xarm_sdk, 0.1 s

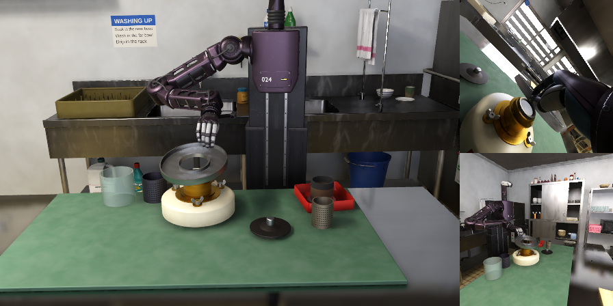R 437 -185 203, 52 -1 -85, 85 15 51, 0, tips 17 42 102, 17 51 104, 3 43 104, -9 40 100, -23 44 91. Base. Camera 1669 64 601, -94 -14 -32, -14 99 -2
arm.set_servo_cartesian([437.4, -185.3, 203.2, 149.1, 5.0, 96.8])
arm.set_gripper_position(0)
arm.move_thumb(17.3, 41.5, 101.5)
arm.move_index(17.4, 51.0, 104.5)
arm.move_middle(2.7, 43.3, 104.2)
arm.move_ring(-9.3, 40.2, 100.2)
arm.move_little(-22.5, 44.3, 90.8)
base.move(0.0, 0.0, 0.0)

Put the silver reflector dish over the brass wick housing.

arm.set_servo_cartesian([439.0, -179.0, 198.9, 149.2, 6.0, 93.3])
arm.move_thumb(9.9, 66.2, 84.7)
arm.move_index(16.2, 27.9, 91.8)
arm.move_middle(3.8, 35.3, 100.1)
arm.move_ring(-9.2, 36.2, 97.3)
arm.move_little(-22.6, 44.3, 90.8)
base.move(-0.1, 0.0, 0.0)
